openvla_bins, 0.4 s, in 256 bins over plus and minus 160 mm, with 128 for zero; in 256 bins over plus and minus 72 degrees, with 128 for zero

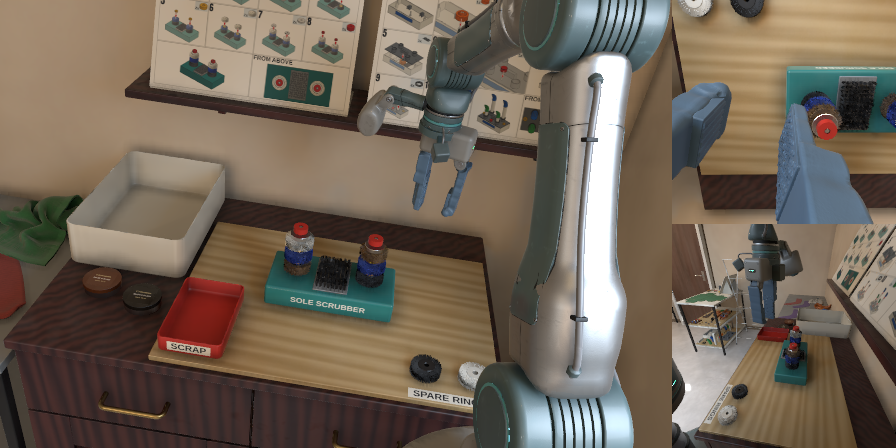R 151 -39 1102, -13 83 54, -91 -31 26, 37. Camera 855, 11 -84 -54

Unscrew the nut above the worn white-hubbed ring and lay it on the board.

83 124 178 127 143 140 105
